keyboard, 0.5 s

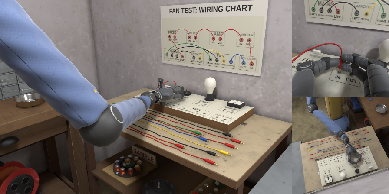R 147 412 1326, 59 9 80, 81 -6 -59, 2, tips 0 -13 159, 15 12 160, -15 12 161. Base. Camera 496, -1 32 95, 100 4 0

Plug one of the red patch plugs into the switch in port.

> d3 f7 w3 x2
